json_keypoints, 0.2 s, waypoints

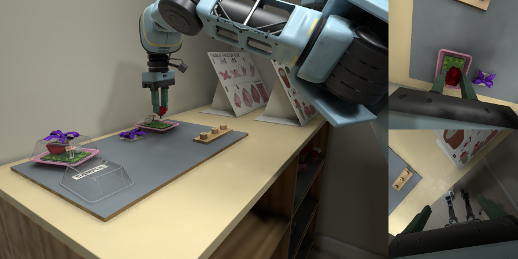R 401 -8 298, 0 0 -100, 0 -100 0, 110. L 622 422 86, 1 -1 -100, -54 84 -1, 32. Base. Camera -196 683 259, 87 -41 -28, -43 -90 -1
{"right": {"points": [400.6, -8.3, 418.2, 400.7, 56.7, 298.2, 400.7, -73.3, 298.1]}, "left": {"points": [620.7, 423.4, 206.0, 607.5, 443.8, 85.7, 635.6, 400.4, 86.4]}, "base": [0.0, 0.0, 0.000]}

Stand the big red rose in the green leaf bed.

{"left": {"points": [620.7, 423.3, 200.0, 607.8, 443.4, 79.7, 635.3, 400.7, 80.3]}, "base": [-0.1, 0.0, 0.000]}
